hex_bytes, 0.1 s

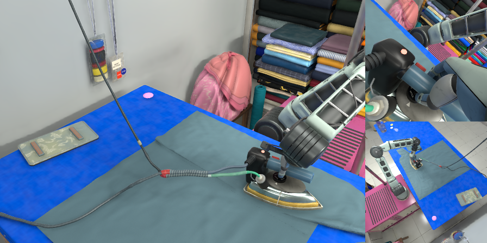R 278 659 720, -14 99 7, 45 0 89, 12, tips 13 27 104, 17 54 105, 3 50 105, -11 50 102, -23 55 92. Camera 742, 0 56 83, 100 0 0

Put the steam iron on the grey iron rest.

8198017E0800800800FFF800800800800800800800800800800800800800800800
